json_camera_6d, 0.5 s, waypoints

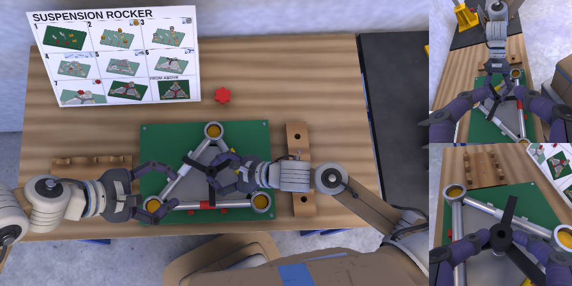R -3 73 1051, -76 1 65, 23 -93 27, 25, tips 0 -20 146, 0 21 146. L -82 88 783, 75 -2 66, 4 100 -3, 32, tips 0 25 146, 0 -24 147. Base. Camera 1159, 0 -28 -96
{"right": {"position": [-0.003, 0.073, 1.051], "rotation": [-0.608, -0.357, -0.709, 0.227, -0.934, 0.275], "gripper": 0.025, "thumb": [0.000, -0.020, 0.146], "index": [0.000, 0.021, 0.146]}, "left": {"position": [-0.082, 0.088, 0.783], "rotation": [0.664, -0.047, -0.747, 0.043, 0.999, -0.025], "gripper": 0.032, "thumb": [0.000, 0.025, 0.146], "index": [0.000, -0.024, 0.147]}, "base": [0.000, 0.000, 0.000]}

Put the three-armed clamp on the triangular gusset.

{"right": {"position": [-0.002, 0.078, 1.065], "rotation": [-0.608, -0.357, -0.709, 0.229, -0.934, 0.274], "gripper": 0.010, "thumb": [0.000, -0.002, 0.139], "index": [0.000, -0.005, 0.135]}, "left": {"position": [-0.082, 0.088, 0.783], "rotation": [0.664, -0.047, -0.747, 0.043, 0.999, -0.025], "gripper": 0.032, "thumb": [0.000, 0.025, 0.146], "index": [0.000, -0.024, 0.147]}, "base": [0.000, 0.000, 0.000]}
